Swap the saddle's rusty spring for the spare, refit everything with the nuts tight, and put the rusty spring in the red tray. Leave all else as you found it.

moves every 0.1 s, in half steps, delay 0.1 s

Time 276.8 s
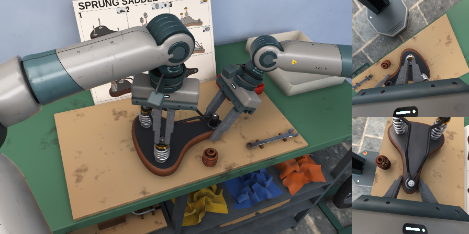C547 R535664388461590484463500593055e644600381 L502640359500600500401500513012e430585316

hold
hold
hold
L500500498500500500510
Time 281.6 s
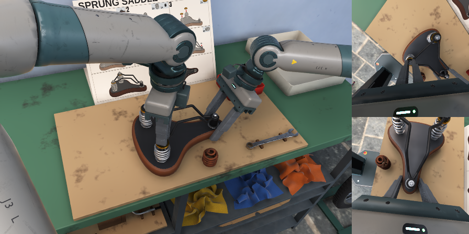C547 R535664388461590484462500593055e644600381 L503640359500600500534500594012e441549305

L500500496500634500500e477548517
L500500496500634500500
L500500496500634500500
L500500496500636500500e483548517
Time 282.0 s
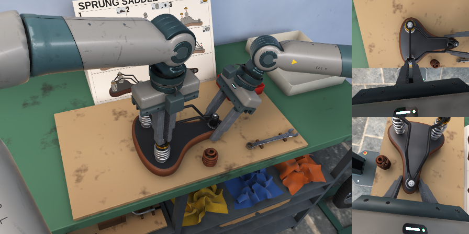C547 R535664388461590484462500593055e644600381 L502640359500600500591500541012e436557308

L498500496498636500500
L498500496498634500500
L498500496500634500500e489544515
L498500496500634500500
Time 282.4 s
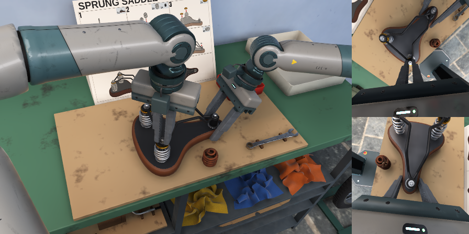C547 R535664388461590484462500593055e644600381 L503640359500600500593500462012e433565310

L498500496500634500500
L498500498500634500500e493538514
L498500498500634500500
L498500498500634500500
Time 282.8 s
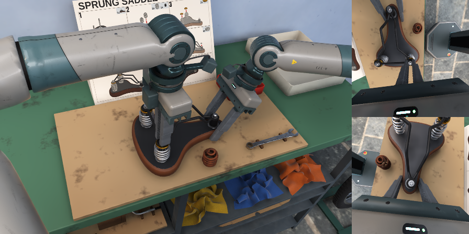C547 R535664388461590484462500593055e644600381 L503640359500600500537500407012e431571312

L498500498500634500500e497536512
L498500498500636500500
L498500498500636500500
L498500498500634500500e499534512
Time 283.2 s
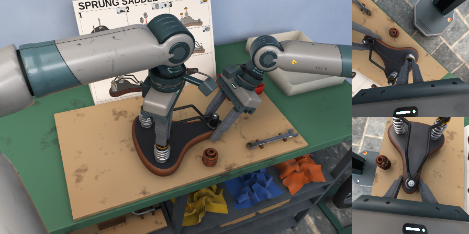C547 R535664388461590484462500593055e644600381 L503640359500600500459500409012e430577314

L498500498500634500500
L500500496500634500500
L500500496500634500500e501530510
L500500496500628500500
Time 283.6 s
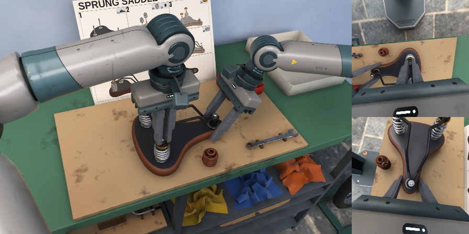C547 R535664388461590484463500593055e644600381 L502640359500600500406500467012e430583316

L500500496500590500500
L500500496500548500500
hold
hold
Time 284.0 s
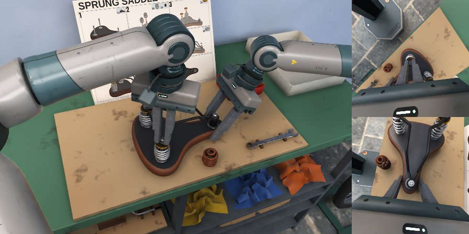C547 R535664388461590484462500593055e644600381 L502640359500600500403500524012e430586317

hold
hold
L498500498500500500510
L498500498500500500508
hold
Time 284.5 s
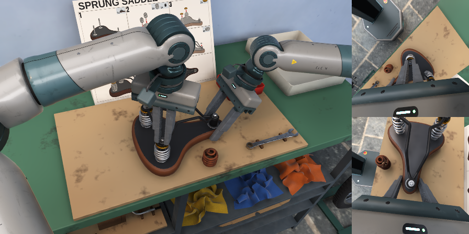C547 R535664388461590484462500593055e644600381 L502640359500600500403500526014e430586317

L500498498
L500498498500476500500
L500496498500432500500
L500496496500394500500e500476494
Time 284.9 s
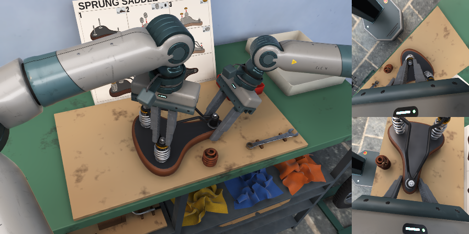C547 R535664388461590484462500593055e644600381 L502641359500600500403500523020e430586317

L500496496502374500500
L500498496502368500500
L498498498500366500500e503472492
L498498498500364500500
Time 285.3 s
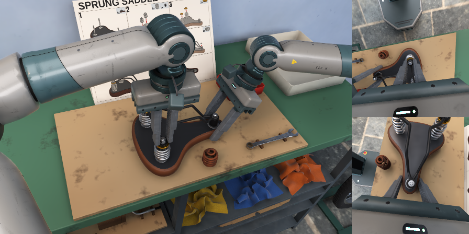C547 R535664388461591484462500593055e644600381 L503640359500600500414500448020e430581315

L498498498500364500500
L500496498500366500500e507468492
L500498498500366500500
L500496498500366500500
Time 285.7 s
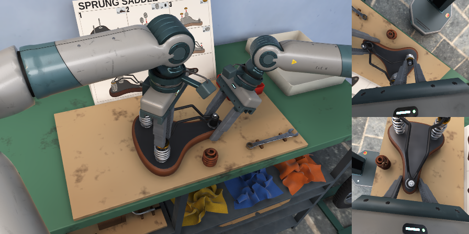C547 R535664388461591484462500593055e644600381 L502640359500600500469500405020e430577314

L500498496500366500500e507468490
L500498498500366500500
L500498498500366500500
L500498498500364500500e511464491
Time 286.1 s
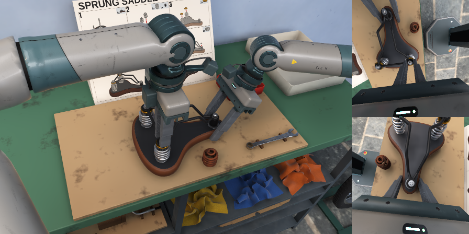C547 R535664388461591484462500593055e644600381 L502640359500600500547500412020e432570312

L498498498500364500500
L498496496500366500500
L498498496500366500500e515460489
L500498498500366500500
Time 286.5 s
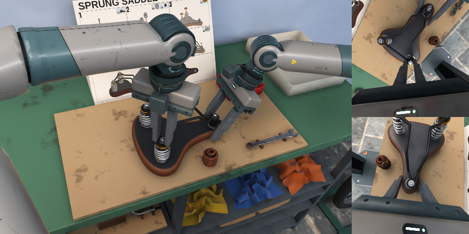C547 R535664388461591484462500593055e644600381 L502640359500600500596500473020e433564310

L500498498500366500500
L500498498502366500500e521458487
L500498496500366500500
L500498498500366500500
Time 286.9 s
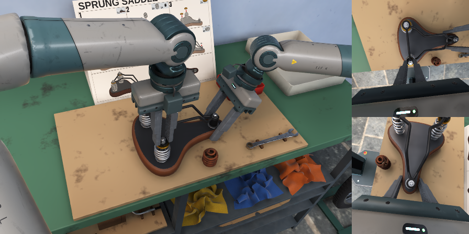C547 R535664388461591484462500593055e644600381 L502640359500600500586500550020e436556308

L500498498500364500500e529456488
L498498498502364500500
L498498498502366500500e535450484
L498498498502390500500
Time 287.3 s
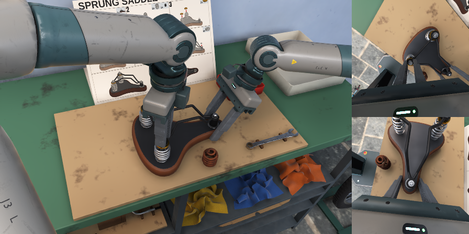C547 R535664388461591484462500593055e644600381 L503640359500600500523500597020e441548305

L500498498500432500500
hold
hold
L498498496500500500480
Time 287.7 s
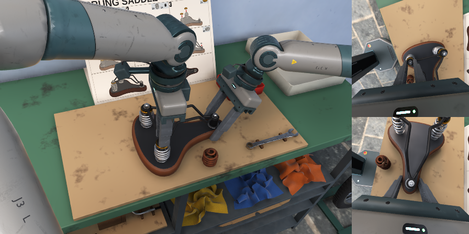C547 R535664388461591484462500593055e644600381 L503640359500600500474500597020e445543303

hold
hold
hold
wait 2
L498498498502500500510
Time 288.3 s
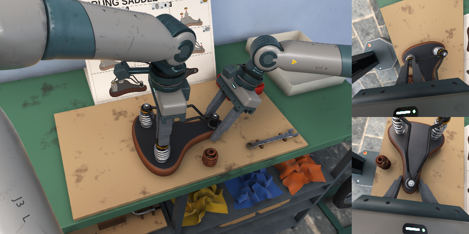C547 R535664388461591484462500593055e644600381 L502640359500600500474500597012e445543303

L498498498502500500508
hold
L500498498500500500500
hold
hold
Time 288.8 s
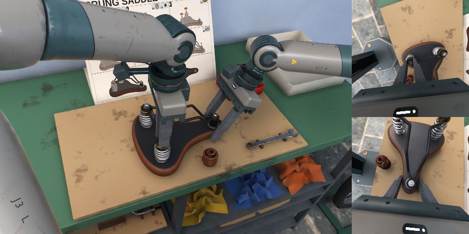C547 R535664388461591484462500593055e644600381 L502640359500600500474500597020e445543303

hold
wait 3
L498500496500500500480
hold
hold
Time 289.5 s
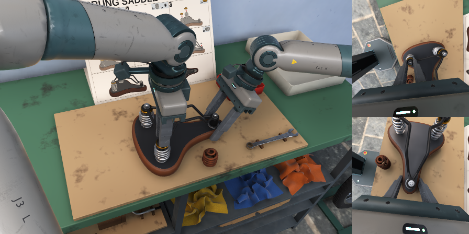C547 R535664388461591484462500593055e644600381 L503640359500600500474500597013e445543303

hold
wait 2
L498498498500500500510
L498498498500500500508
hold
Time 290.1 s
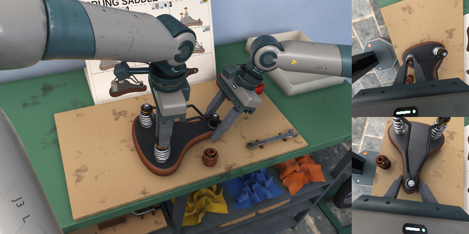C547 R535664388461591484462500593055e644600381 L502640359500600500474500597022e445543303

hold
hold
hold
L500498496
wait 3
L500498498500500500480
hold
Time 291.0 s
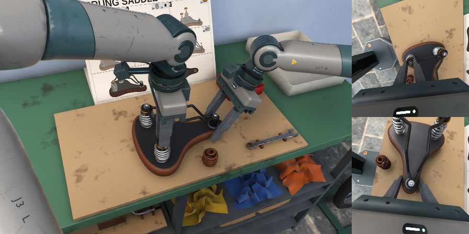C547 R535664388461591484462500593055e644600381 L502640359500600500474500597016e445543303

hold
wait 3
L498498498500544498500
L498498498500590498500e473538514
L498498498500624498500
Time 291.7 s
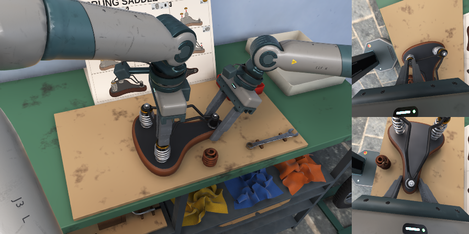C547 R535664388461591484462500593055e644600381 L503640359500600500480500598012e445543303

L498498498500634500500
L500498496500636500500e469554520
L500498496500636500500
L500498496500636500500e475550516
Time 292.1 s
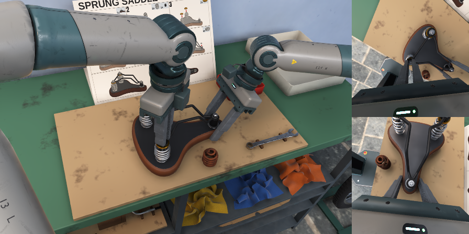C547 R535664388461591484462500593055e644600381 L502640359500600500553500585012e439552306

L498498496500636500500
L498498496498636500500e481548515
L498498496498636500500
L498498496498636500500
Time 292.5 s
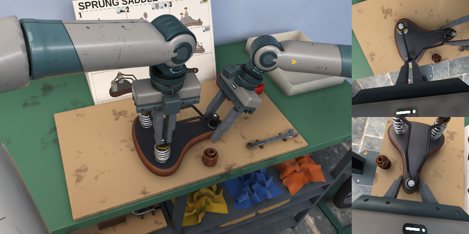C547 R535664388461591484462500593055e644600381 L503640359500600501598500519012e435560309

L498498496500636500500e487544515
L498498496500636500500
L498498496500636500500
L498498496500636500500e493540514
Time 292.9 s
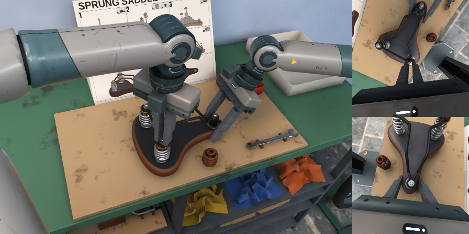C547 R535664388461590484462500593055e644600381 L503640359500600500581500442012e432567311

L498498498500636500500
L498498498500636500500
L498498498500636500500e495536512
L498498498500636500500
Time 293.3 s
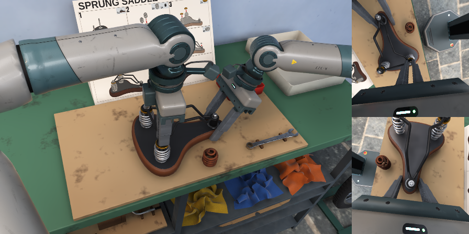C547 R535664388461590484462500593055e644600381 L503640359500600500514500401012e431574313

L498498498500636500500
L498498496500636500500e499532512
L498498498500636500500
L500498496500638500500
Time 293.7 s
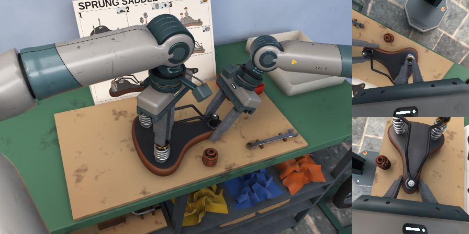C547 R535664388461590484463500593055e644600381 L502640359500600500438500422012e430580315

L500498496500638500500e501530510
L500498496500638500500
L500498496500632500500
L500498498500596500500
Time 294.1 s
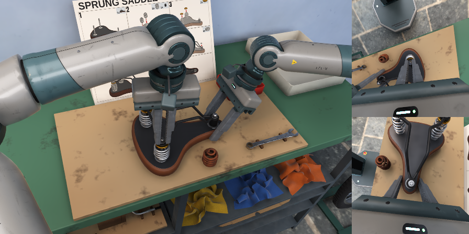C547 R535664388461590484463500593055e644600381 L502640359500600500400500490012e430584316

L500498498500554500500
hold
hold
hold
